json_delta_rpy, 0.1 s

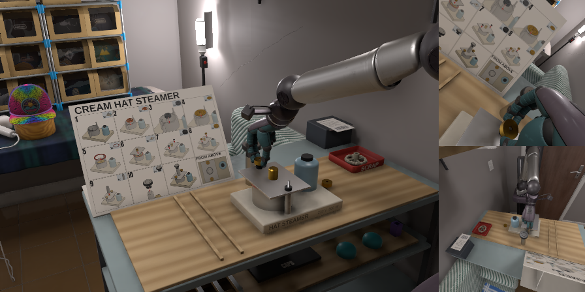R 607 114 128, -1 1 -100, 100 -9 -1, 21, tips 14 29 124, 24 64 125, 6 65 125, -10 42 56, -22 42 51. Base. Camera -161 689 586, 79 -47 -40, -52 -86 -2

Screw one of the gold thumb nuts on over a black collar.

{"arm": {"rotation": {"roll": 0.0, "pitch": 0.0, "yaw": -11.4}, "grip": 0.06}}
